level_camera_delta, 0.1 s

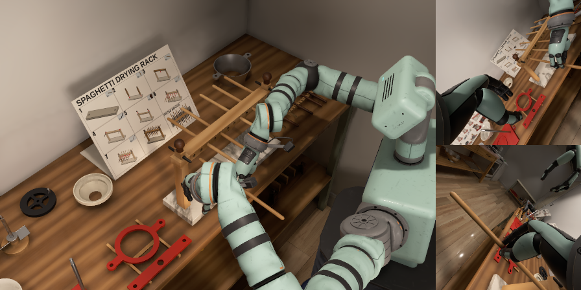R 69 1005 819, -7 100 -6, -64 -9 -76, 5, tips 12 33 104, 17 51 107, 3 50 107. L -38 864 658, 0 100 0, 56 0 -83, 35, tips 12 -16 105, 18 -63 105, 4 -63 105. Base. Camera 1250, 0 72 70, 100 -1 0

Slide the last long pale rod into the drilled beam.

R497499505499499500495t500509497i500496499m501495498 L500500500500500500499t500501500i500499500m499500501 B500500500
